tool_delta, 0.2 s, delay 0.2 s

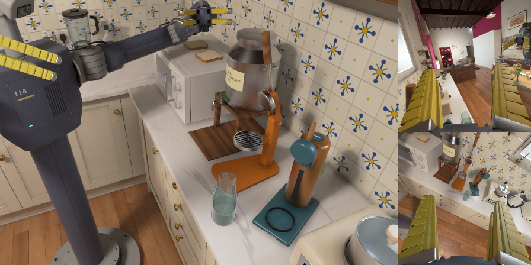R -289 244 533, 70 55 45, 64 -23 -73, 110. L 23 249 888, 4 -25 -97, -100 4 -5, 110. Camera 849, 1 60 80, 100 -2 0

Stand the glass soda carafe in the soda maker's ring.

R500500500500500500500 L447503589496504496500
